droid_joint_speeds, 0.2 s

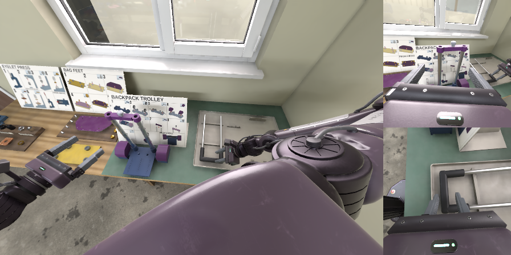R joints 54 100 -116 124 -4 0 -141, 283 -297 60, 39 43 -82, 80 -60 7, 40. L joints 37 94 -65 130 7 16 -110, 465 168 328, 58 -78 -22, -80 -60 0, 110. Torso joints 759. Base. Head -30 54. Camera 116 -37 710, 51 -29 -81, -50 -87 0

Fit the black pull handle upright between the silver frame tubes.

[0.00, -0.02, 0.00, 0.00, 0.01, -0.02, 0.01, 0.63, 0.00, 0.00, 0.00, 0.00, 0.00, 0.00, 0.00, 0.00, 0.000, 0.000, 0.000, 0.00, 0.00, 0.00]
